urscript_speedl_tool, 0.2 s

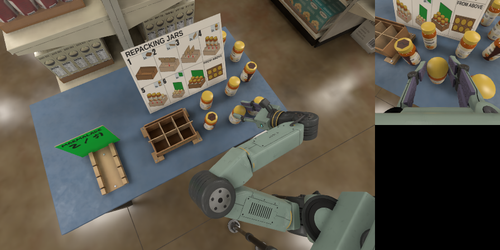R 224 709 309, -57 66 49, 66 0 75, 49. Base. Camera 823, 0 94 33, 100 0 0

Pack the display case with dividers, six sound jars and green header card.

speedl(in_tool([0.162, -0.021, -0.123, 0.13, -0.02, -0.11]), a=5)
rq_move(170)
set_base([0.000, 0.000, 0.00])
